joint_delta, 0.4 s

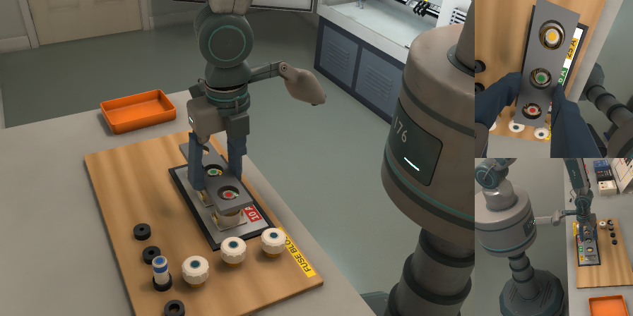R joints 4 46 121 -3 15 -105, 461 -34 80, -5 -1 -100, -97 -24 5, 55. Torso joints 327. Camera 569 567 566, -15 -79 -60, -98 19 0

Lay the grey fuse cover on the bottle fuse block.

R500525492495482506490
